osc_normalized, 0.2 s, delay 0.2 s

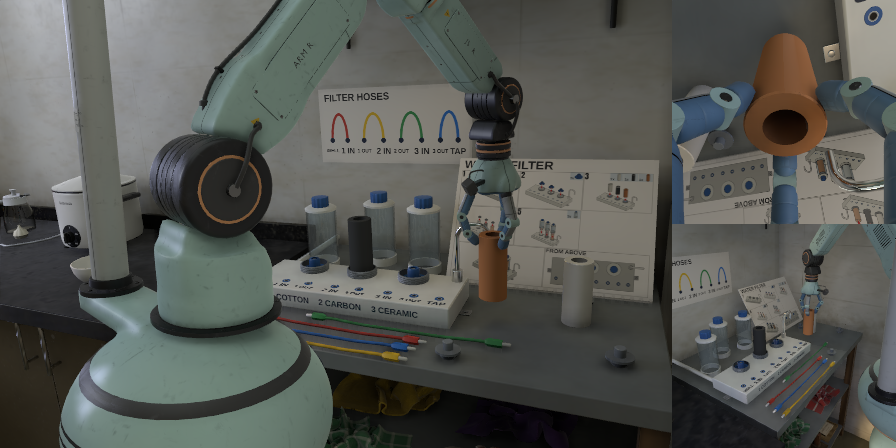R 523 -80 175, 2 0 -100, 42 91 1, 45, tips 0 -29 146, 26 15 146, -27 16 146. Base. Camera -372 -605 495, 66 70 -27, 71 -70 -6

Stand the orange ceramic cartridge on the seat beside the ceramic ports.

[-0.013, 0.304, 0.093, 0.002, 0.005, 0.492, 0.58, 0.000, 0.000, 0.000, 0.000, 0.000, 0.000, 0.000, 0.000, 0.000, 0.000, 0.000, 0.000]
